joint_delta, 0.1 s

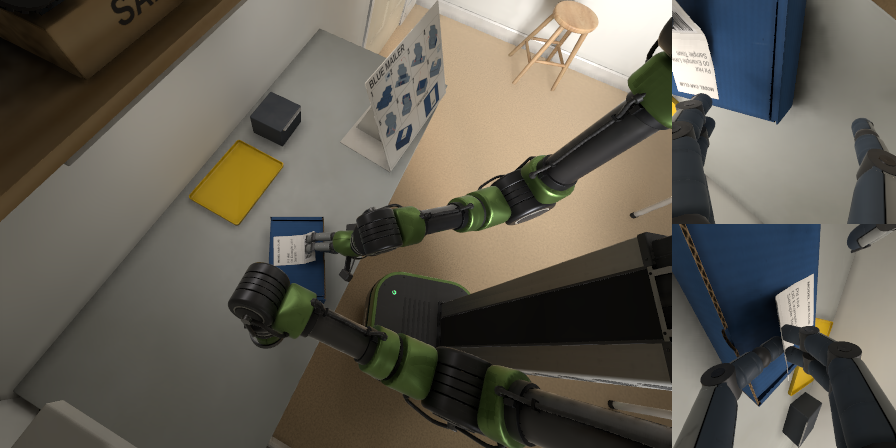R joints -28 -3 105 -9 -95 21, 526 -66 894, 76 -1 -65, 64 13 76, 0, tips 0 -7 145, 12 5 147, -12 7 146. L joints -13 20 82 -19 -110 -70, 579 95 900, 7 -33 -94, -20 92 -34, 126, tips 0 75 145, 12 -74 147, -12 -74 147. Torso joints 696. Base. Camera 492 170 1617, -2 -39 -92, -98 -17 9

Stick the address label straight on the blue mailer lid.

R502504497504489498500t500511494i500488494m500492497 Lt500500500i500500500m500500500 B500500500
